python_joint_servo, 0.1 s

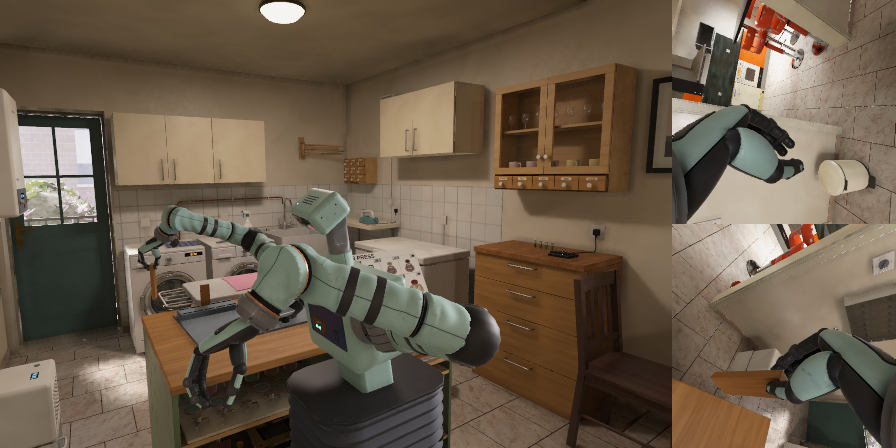R joints 65 107 -34 92 106 -101 50, 467 -572 1167, -11 -34 -93, 95 -32 0, 7, tips 13 29 105, 19 48 106, 4 50 105. L joints 81 100 -43 106 119 -85 18, 506 379 1168, 20 30 -93, -84 54 -1, 15, tips 13 -26 105, 17 -54 105, 4 -53 105. Torso joints 217. Base. Camera 637 908 1474, -52 -84 -12, -85 53 -1
right.servo_j([1.128, 1.872, -0.593, 1.614, 1.858, -1.756, 0.874])
right.gripper.move(0.007)
right.move_thumb(0.013, 0.029, 0.105)
right.move_index(0.019, 0.048, 0.106)
right.move_middle(0.004, 0.050, 0.105)
left.servo_j([1.415, 1.743, -0.751, 1.857, 2.079, -1.486, 0.322])
left.gripper.move(0.015)
left.move_thumb(0.013, -0.026, 0.105)
left.move_index(0.017, -0.054, 0.105)
left.move_middle(0.004, -0.053, 0.105)
torso.move(0.217)
base.move(0.000, 0.000, 0.000)

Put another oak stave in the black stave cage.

right.servo_j([1.115, 1.917, -0.596, 1.639, 1.878, -1.723, 0.869])
right.gripper.move(0.000)
right.move_thumb(0.016, 0.043, 0.101)
right.move_index(0.018, 0.039, 0.102)
right.move_middle(0.004, 0.045, 0.103)
left.servo_j([1.412, 1.776, -0.744, 1.884, 2.092, -1.474, 0.323])
left.move_thumb(0.013, -0.025, 0.104)
base.move(-0.027, 0.003, -0.048)
